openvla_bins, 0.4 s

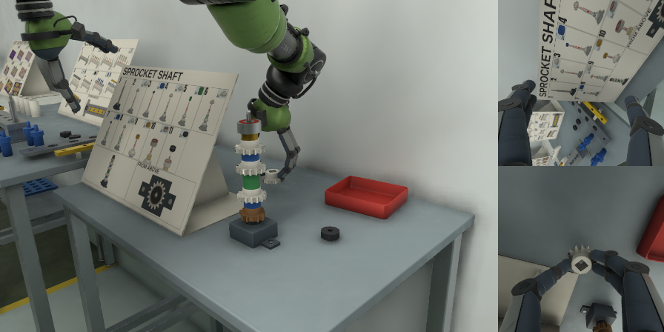R 49 8 896, 8 95 31, 91 5 -40, 27, tips 0 -22 144, 12 23 146, -12 24 147. L -319 -184 867, 37 48 79, -32 87 -37, 126, tips 0 75 145, 12 -74 147, -12 -74 147. Base. Camera 350, -4 -95 -32

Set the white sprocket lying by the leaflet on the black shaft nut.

166 131 82 122 51 82 26 128 128 128 128 128 128 128 128 128 128 128 128 128 128 128 255 128 128 128 128 128 128 128 128 128 128 128 128
